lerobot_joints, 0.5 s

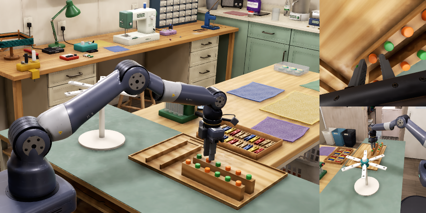R joints 23 68 35 0 77 2, 657 -249 86, 0 1 -100, -43 -90 -1, 30. Torso joints 581. Base. Camera -689 -1161 869, 71 61 -35, 66 -75 4
{"j1.pos": 22.9, "j2.pos": 68.4, "j3.pos": 35.2, "j4.pos": 0.5, "j5.pos": 76.7, "j6.pos": 2.2, "grip.pos": 27, "t1.pos": 581.3, "forward.pos": 0.0, "left.pos": 0.0, "turn_left.pos": 0.0}

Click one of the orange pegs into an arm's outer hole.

{"j1.pos": 22.9, "j2.pos": 69.5, "j3.pos": 35.8, "j4.pos": 0.5, "j5.pos": 75.1, "j6.pos": 2.2, "grip.pos": 27, "t1.pos": 581.3, "forward.pos": 0.0, "left.pos": -0.1, "turn_left.pos": 0.0}
